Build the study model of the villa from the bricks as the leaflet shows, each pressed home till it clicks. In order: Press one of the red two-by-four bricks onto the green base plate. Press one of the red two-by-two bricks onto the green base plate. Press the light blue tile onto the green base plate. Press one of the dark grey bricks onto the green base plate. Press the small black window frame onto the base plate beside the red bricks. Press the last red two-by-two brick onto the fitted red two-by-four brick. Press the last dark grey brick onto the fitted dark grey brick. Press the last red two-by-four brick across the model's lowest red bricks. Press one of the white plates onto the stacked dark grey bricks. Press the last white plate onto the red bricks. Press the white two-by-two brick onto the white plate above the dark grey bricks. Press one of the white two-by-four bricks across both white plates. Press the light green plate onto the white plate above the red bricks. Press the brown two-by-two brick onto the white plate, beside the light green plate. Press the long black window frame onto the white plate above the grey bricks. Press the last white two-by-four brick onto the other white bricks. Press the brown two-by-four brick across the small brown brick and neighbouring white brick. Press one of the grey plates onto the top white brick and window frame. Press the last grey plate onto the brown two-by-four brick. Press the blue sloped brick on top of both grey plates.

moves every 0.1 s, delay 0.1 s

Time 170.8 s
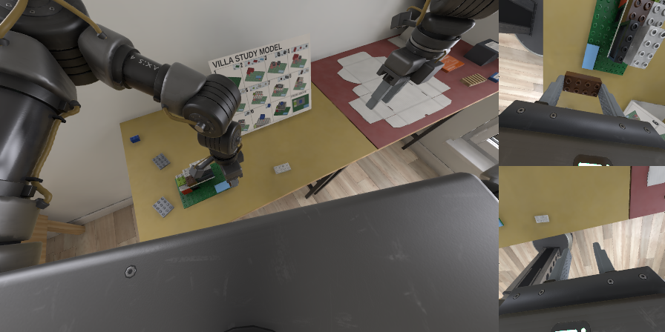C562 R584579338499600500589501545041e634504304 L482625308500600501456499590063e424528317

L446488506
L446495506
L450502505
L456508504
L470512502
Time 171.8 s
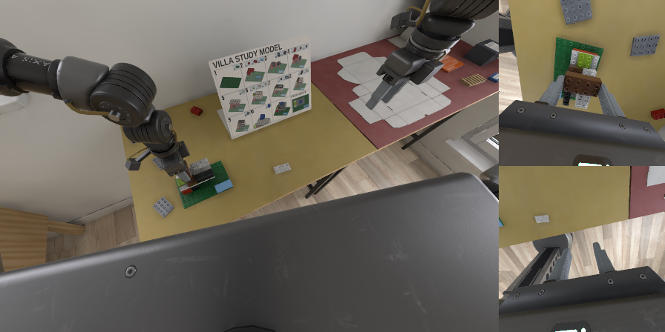C562 R584580338499600499589501545041e634505304 L448627311500600500455500589063e394531307

hold
L500501501500500501500
L501505501
L501512501
L500517501
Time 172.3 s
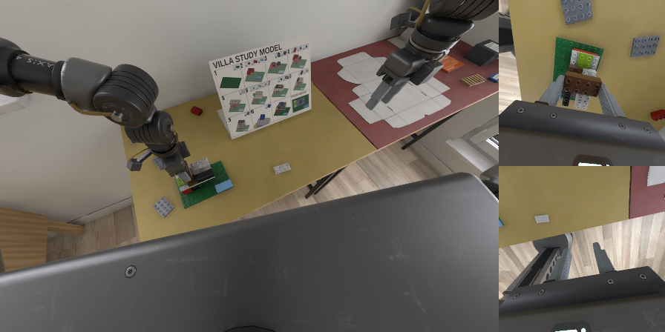C562 R584580338499600500589501545041e634505304 L449629311499600500455500589063e395532308

L499515500
L499510500
L501504500
L503502500
hold
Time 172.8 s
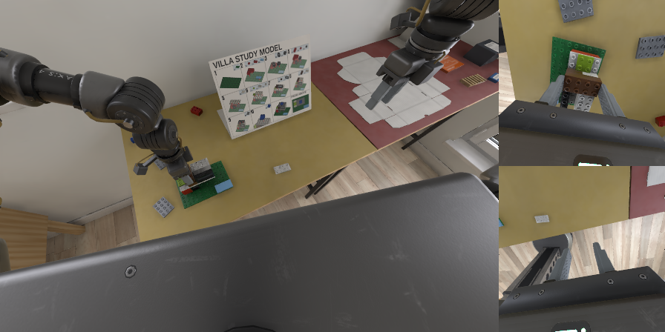C562 R584580338499600500589501545041e634505304 L449634312500600500455500589063e396537309

L501501501
hold
L500501500
hold
hold
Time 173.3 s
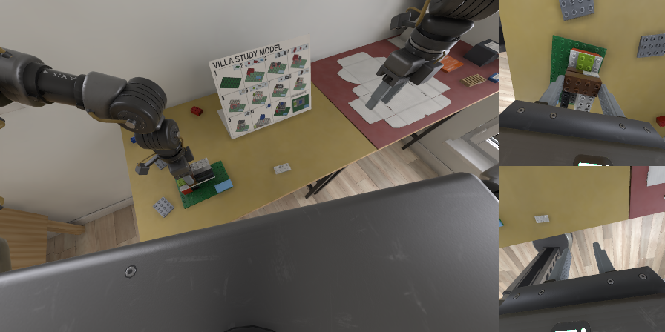C562 R584580338499600500589501545041e634505304 L449634312499600500455500589063e396537309

hold
L501500499
hold
L500501500
hold
L500502500
L500504500
L500507500
L500509500
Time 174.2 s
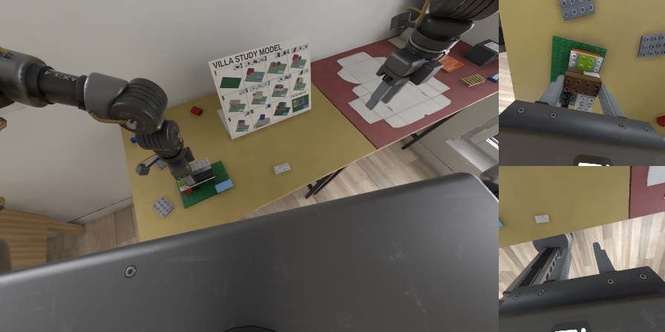C562 R584580338499600500589501545041e634505304 L449635312499600500455499589063e396537310

L500512500
hold
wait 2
L499505500
L499501500500500500511
hold
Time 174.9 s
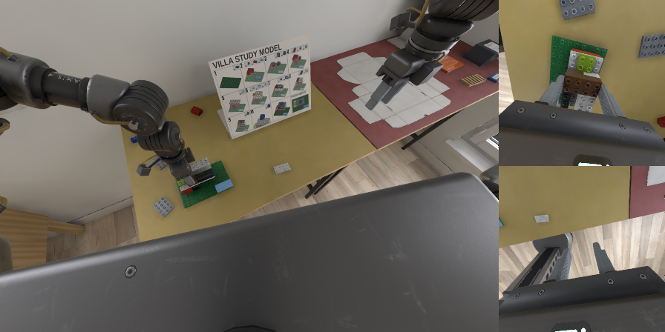C562 R584580338499600500589501545041e634505304 L449636312499600501455499589063e396538310

hold
L500500499
L500499499
hold
hold
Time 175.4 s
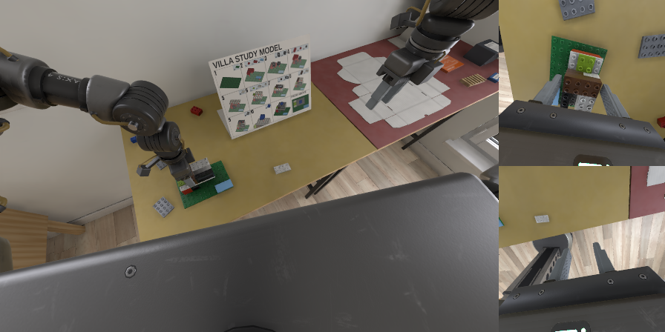C562 R584580338499600500589501545041e634505304 L449636312499600501455499589074e396538309

hold
L500487500499500499500
L499475500
L492470505500499499500
L482477511500496500506
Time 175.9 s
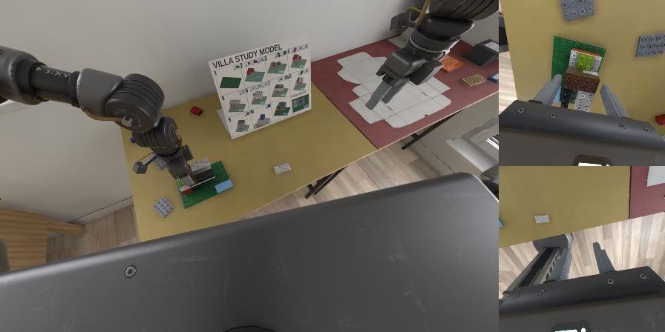C562 R584580338499600500589501545041e634505304 L449629312500600500455500589074e394532307

L470488520499494500500e475487483
L460500526499493500500
L457510529500492500500
L457516529500491500500
L458521528500490500500
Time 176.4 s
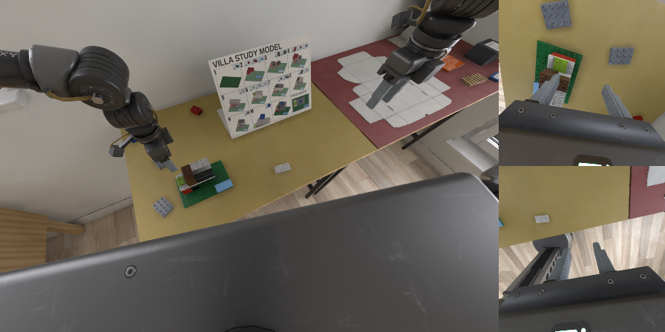C562 R584579338499600500589501545041e634504304 L431627323501600499445501583080e381531299

L460524526501490500500
L465526523501490501500
L472527518501491501500
L482524511500493501500
L491519505500495500500
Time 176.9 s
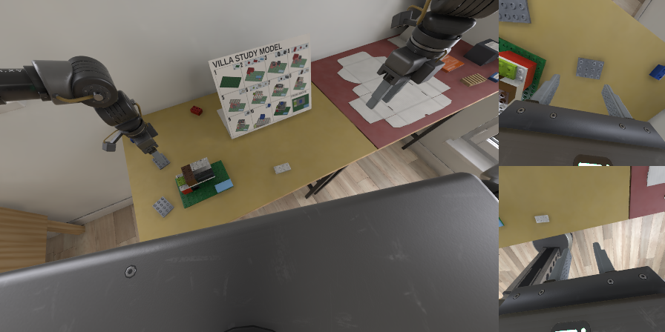C562 R584579338499600500589501545041e634504304 L413639335500600499432501573080e377541296

L497510502501497500500
hold
hold
hold
hold
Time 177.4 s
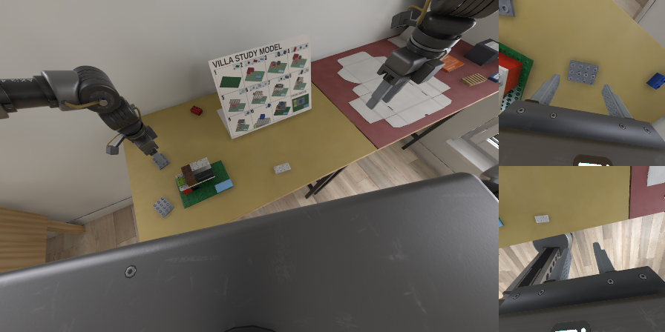C562 R584579338499600500589501545041e634504304 L412643336500600500429500570080e376543296

hold
L499512499
L498523498
L498526498
L499521500e504511504
L500515500
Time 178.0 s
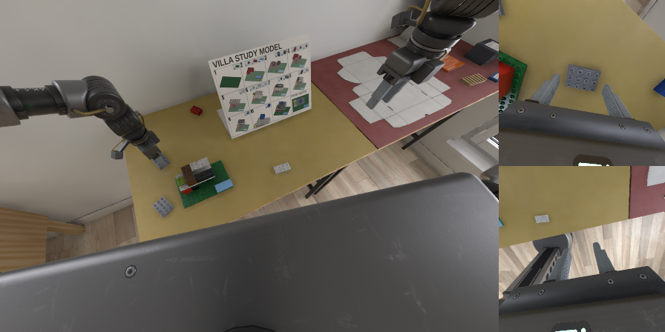C562 R584579338499600500589501545041e634504304 L411651335500600499429501570080e377549297

L500508500
L500503500
hold
hold
L500500500500500500468
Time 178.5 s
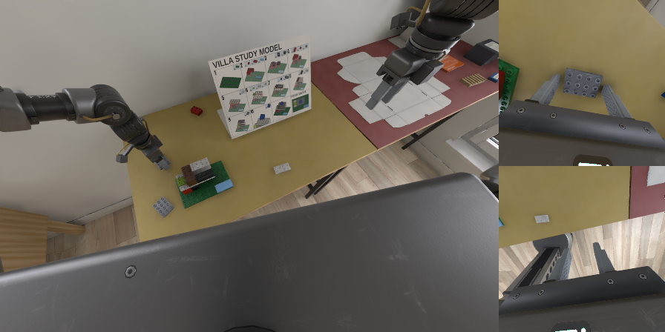C562 R584580338499600500589501545041e634505304 L411655335500600500429501570080e378550298

hold
hold
hold
hold
hold
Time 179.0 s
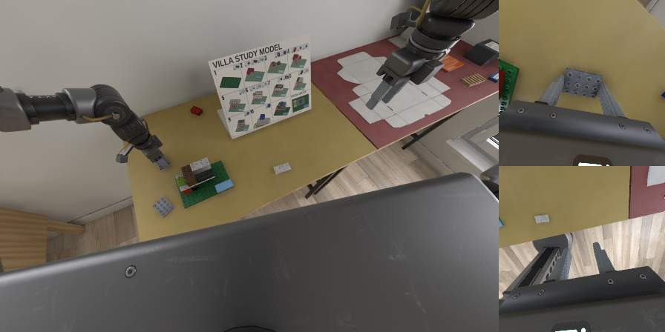C562 R584580338499600500589501545041e634505304 L411655335500600500429501570063e378550298

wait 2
L502484498501502501500
L506469496501504501500
L517458492500506500500
L527457487499508500500
L536458484500509500500
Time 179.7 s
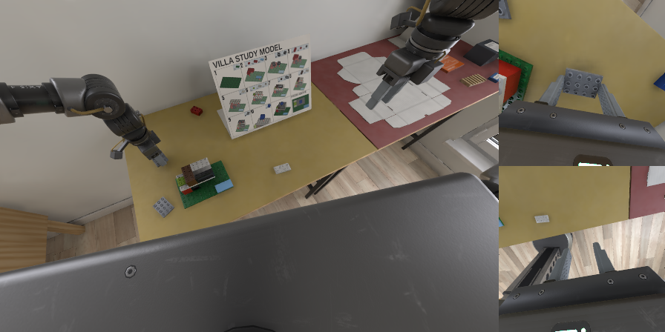C562 R584580338499600500589501545041e634505304 L416642333500600501434499575063e378540297

L542462483499509500500
L547469482499508500500
L550476483499508500500e533479518
L553484483499508500500
L555491485499507500500
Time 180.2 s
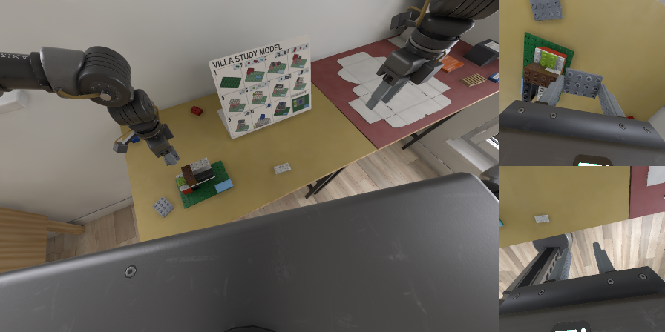C562 R584579338499600500589501545041e634504304 L439626325499600501446499584063e391529305

L553497485500506500500
L547502486500505500500
L531508490500504499500
L517512494500503499500
L506510497
